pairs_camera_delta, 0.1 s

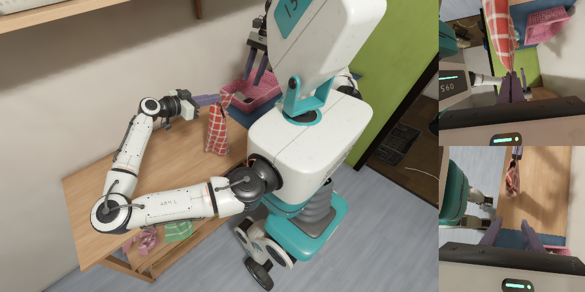R 131 -275 814, -25 81 53, -60 -56 57, 50. L -11 -180 738, 78 -28 56, -60 -59 54, 2. Base. Camera 773, -9 -66 -75

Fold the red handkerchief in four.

R: position x=+0 y=+0 z=+0 | L: position x=+0 y=+0 z=+0 rotation rx=+0.0 ry=+0.0 rz=+0.1 grip=-2 | base forward=+0 left=+0 turn_left=+0.0
